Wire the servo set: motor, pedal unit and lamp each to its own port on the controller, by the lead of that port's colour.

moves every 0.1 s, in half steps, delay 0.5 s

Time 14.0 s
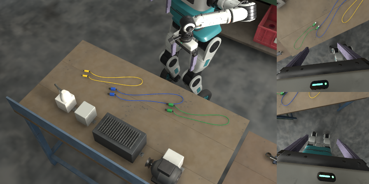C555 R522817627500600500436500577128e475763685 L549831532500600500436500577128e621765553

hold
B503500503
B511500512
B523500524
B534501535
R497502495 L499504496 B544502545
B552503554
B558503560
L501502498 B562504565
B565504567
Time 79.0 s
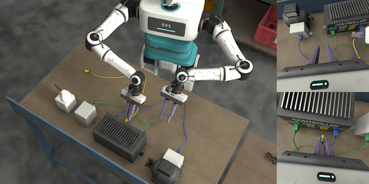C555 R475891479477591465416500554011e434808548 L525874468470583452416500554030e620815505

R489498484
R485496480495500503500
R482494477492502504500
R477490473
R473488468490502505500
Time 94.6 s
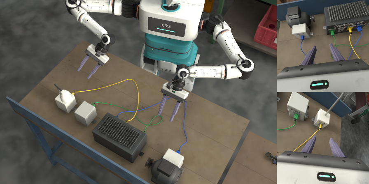C555 R411868542441575471423457547060e400804616 L526869470470583452416500554060e621813505

done
